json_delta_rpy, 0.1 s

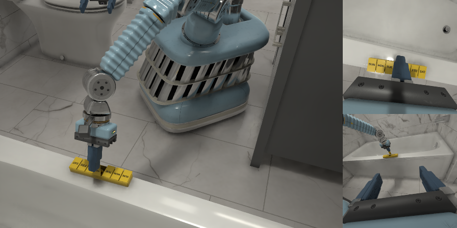R 435 6 244, 47 84 -27, 87 -50 -2, 94. L 615 579 69, 29 32 -90, 74 -67 0, 0. Camera 636 1120 712, -31 -67 -68, -91 42 0

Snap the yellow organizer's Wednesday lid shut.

{"left": {"position": {"x": -4.0, "y": -4.8, "z": -6.6}}}
